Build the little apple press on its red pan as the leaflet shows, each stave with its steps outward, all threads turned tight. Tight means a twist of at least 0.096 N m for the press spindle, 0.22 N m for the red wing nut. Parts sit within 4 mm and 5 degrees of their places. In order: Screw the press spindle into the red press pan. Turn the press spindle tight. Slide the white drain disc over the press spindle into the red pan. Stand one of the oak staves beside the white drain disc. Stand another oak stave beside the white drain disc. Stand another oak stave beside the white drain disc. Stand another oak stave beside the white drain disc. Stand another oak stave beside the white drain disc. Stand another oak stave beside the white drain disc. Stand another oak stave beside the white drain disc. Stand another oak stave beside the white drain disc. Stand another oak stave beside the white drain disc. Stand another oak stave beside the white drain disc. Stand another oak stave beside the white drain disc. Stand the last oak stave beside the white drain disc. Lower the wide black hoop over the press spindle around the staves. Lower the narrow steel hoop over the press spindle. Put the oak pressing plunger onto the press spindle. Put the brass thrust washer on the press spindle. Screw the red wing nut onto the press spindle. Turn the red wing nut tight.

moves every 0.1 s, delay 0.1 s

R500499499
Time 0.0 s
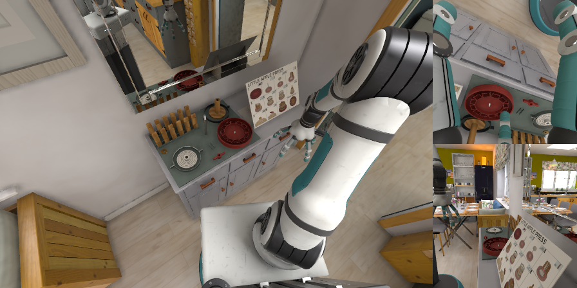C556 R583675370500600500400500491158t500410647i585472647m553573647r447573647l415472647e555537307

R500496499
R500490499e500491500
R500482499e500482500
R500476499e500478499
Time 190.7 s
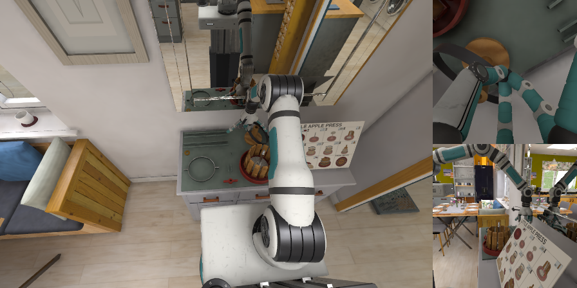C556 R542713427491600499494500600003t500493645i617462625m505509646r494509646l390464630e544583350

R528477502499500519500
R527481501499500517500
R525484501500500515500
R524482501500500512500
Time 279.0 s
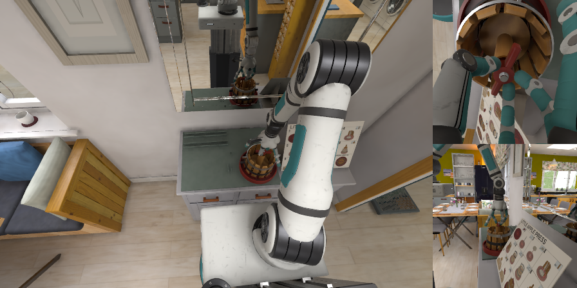C556 R556701378500600500560500580028t500477646i589471645m516513646r492520646l400468640e547549326

R501469492t500488501i513496492m505513501r489508501l494498495
R501471488t500489500i512496491m505512500r490508500l492497493
R501475483t500490500i509497494m506511500r492509500l492498493
R502479477t500492500i507497495m505508500r494507500l494498495
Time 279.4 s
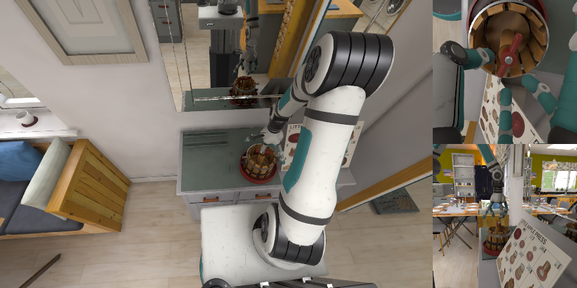C556 R556688374500600500560499580056t500463646i605466635m521528646r480529646l392465633e546541316

R503483470t500496500i505498496
R503485463i503499497r498502500
R504484454
R504484450m500501500
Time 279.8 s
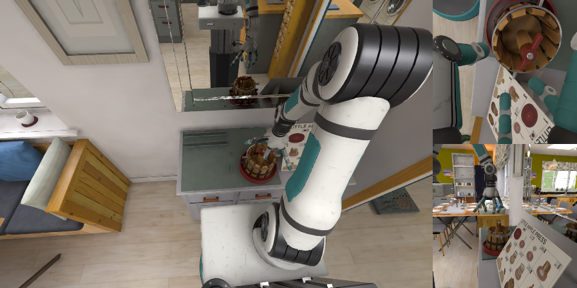C556 R557681360500600500560499580069t500457646i611464630m525534646r475535647l387463629e545533301

R504487458
R503492471
R501496486
hold
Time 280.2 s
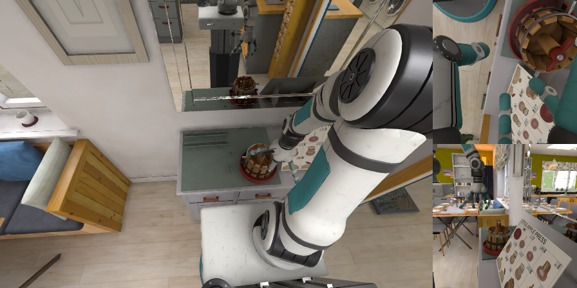C556 R558676345500600501560499580070t500457646i612464630m525535647r475535647l387463629e543529290

hold
hold
hold
R501500499
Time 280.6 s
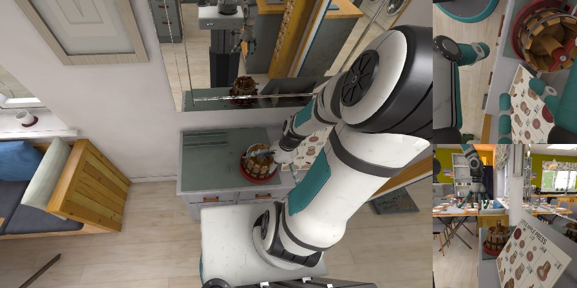C556 R558676344500600500560500580070t500457646i612464630m525535647r475535647l387463629e543529290

hold
hold
hold
hold
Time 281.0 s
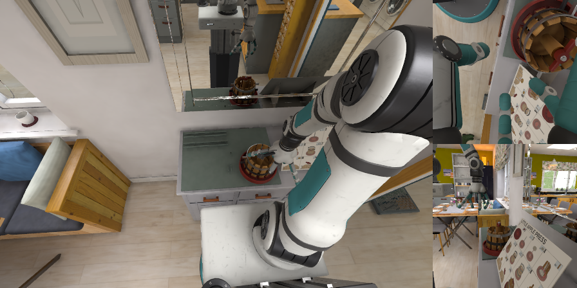C556 R558676344500600500560500580070t500457646i612464630m525535647r475535647l387463629e543529290

hold
hold
hold
hold
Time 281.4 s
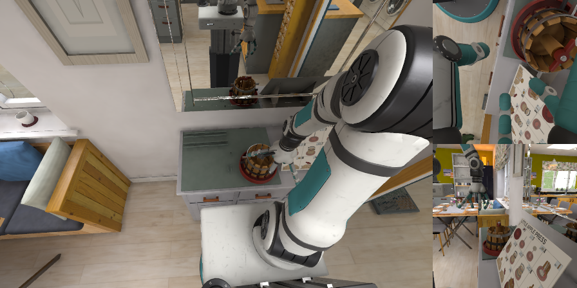C556 R558676344500600500560500580070t500457646i612464630m525535647r475535647l387463629e543529290

done
